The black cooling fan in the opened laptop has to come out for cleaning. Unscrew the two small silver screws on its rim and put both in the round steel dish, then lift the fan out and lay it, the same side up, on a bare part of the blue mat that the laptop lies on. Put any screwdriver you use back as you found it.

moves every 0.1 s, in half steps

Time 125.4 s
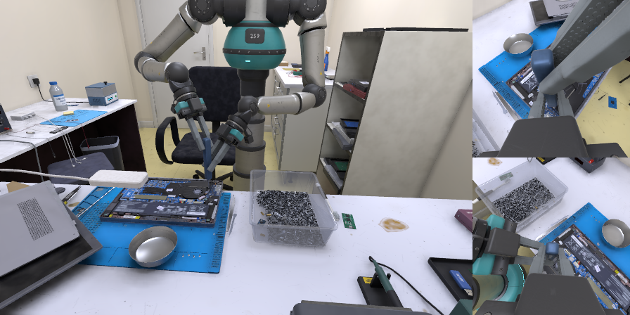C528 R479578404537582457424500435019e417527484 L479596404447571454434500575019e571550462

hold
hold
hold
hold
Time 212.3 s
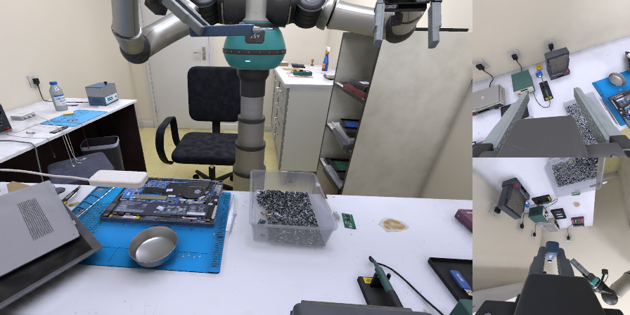C528 R485500378573557463546500589019e422512447 L580505367476567430405500533079e630495459

L500502500
R500506502e503510497 L500506500e500504500
R500514502e503518497 L500514500e500512500
R500522500e502524500 L500522500e500522498
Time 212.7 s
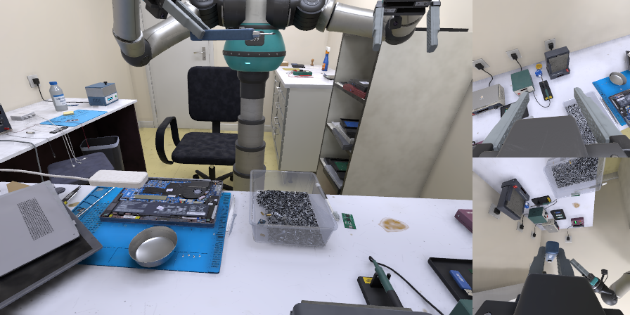C528 R485503379573557463546500589019e423514447 L580508367476567430405500533079e630497459

R500528498e502528500 L500528500e500530498
R500534500e502536500 L500536500e500536498
R500540500e500540500 L500542500e500538500
R500546500e499544502 L500548500e500540502
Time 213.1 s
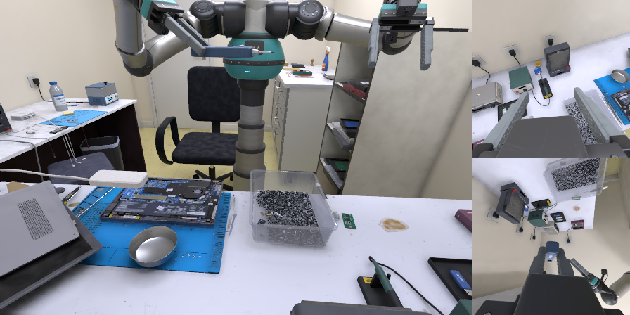C528 R485510379573557463546500589019e423522447 L580515367476567430405500533079e630504459

R500550500e499546504 L500550500e501542504
R500548500e500544502 L500548500e500542502
R500542500e500542500 L500542500e500540500
R498542500e500542500 L500542500e500542500
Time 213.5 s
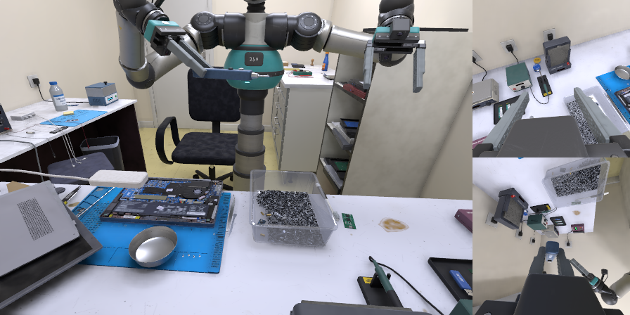C528 R485520378573557463546500589019e423532448 L580525367476567430405500533079e630513460

R498542500e500542500 L500542502e500542500
R500542500e500542500 L500542502e500542500
R500538500e501540498 L500538500e500542498
R500540500e500540500 L500540500e500542498
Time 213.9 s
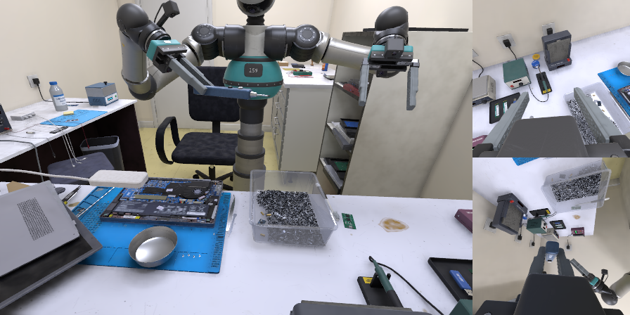C528 R485530379573557463546500589019e423541447 L580536367475567430405500533079e630523460

R500540500e500540500 L500540500e500540498
R500542500e500542500 L500542500e500540500
R500540500e501542498 L500540500e500542498
R500542500e500542500 L500542500e500544498
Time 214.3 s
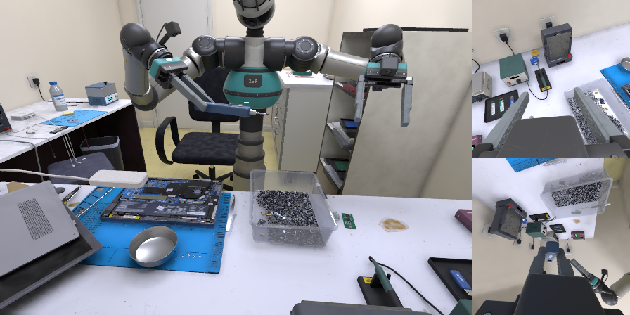C528 R485540378573557463546500589019e423550447 L580545367476567430405500533079e630532460

R500540500e500540500 L500542500e500542498
R500542500e500542500 L500544500e500540500
R500540500e500542500 L500542500e500542500
R500542500e500542500 L500542500e500542500
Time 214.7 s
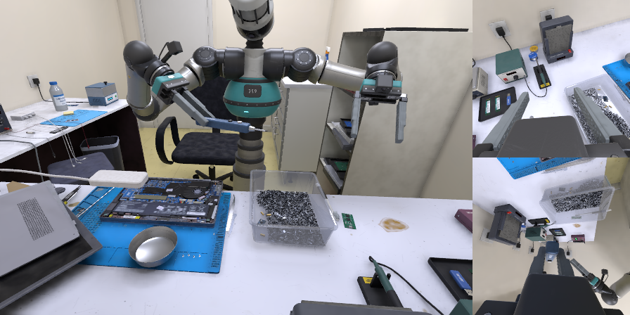C528 R485549378573557463546500589019e423560447 L580554367476567430405500533079e630541460

R500540502e500540500 L500540500e500542498
R500542500e500542500 L502542500e500540500
R500542500e500542500 L500542500e500542500
R500542500e500542500 L500544500e500542500
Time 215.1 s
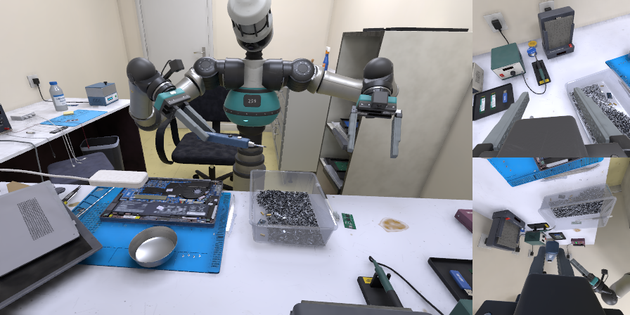C528 R485558379573557463546500589019e423569448 L580564367476567430405500533079e630550460

R500542500e500542500 L500542500e500542500
R500540500e500542500 L500540500e500542498
R500540500e501540498 L500540500e500542498
R500540500e500540500 L500542500e500542500
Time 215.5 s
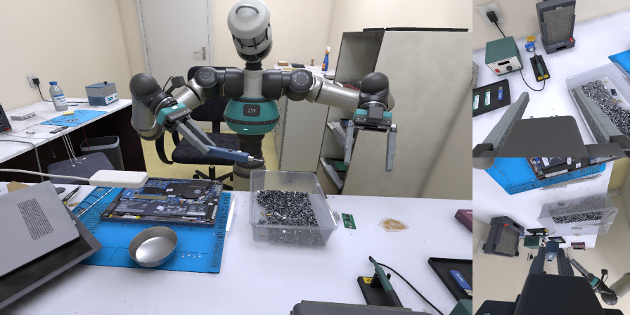C528 R485568378573557463546500589019e423578447 L580573367476567430405500533079e630560459

R500540500e500540500 L500542502e500540500
R500540500e500540500 L500540500e500540498
R500540500e500540500 L500538500e500540498
R500540500e500540500 L500540500e500540498
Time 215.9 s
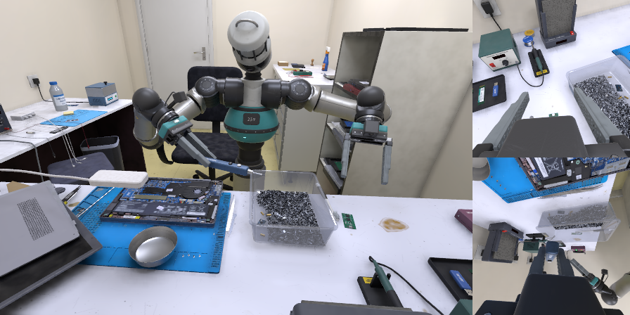C528 R485575378573557463546500589019e423587447 L580581367476567430405500533079e630569459

R500538500e500540500 L500540500e500540498
R500536500e501538498 L500536500e500540498
R500528500e501534496 L500530500e499538494
R500522500e501528496 L500522500e499532494
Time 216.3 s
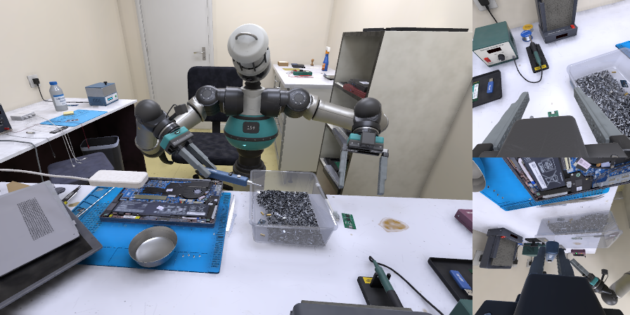C528 R485584378573557463546500589019e423595447 L580589367476567430405500533079e630577459

R500514500e501518498 L500516500e499520496
R500506500
hold
hold
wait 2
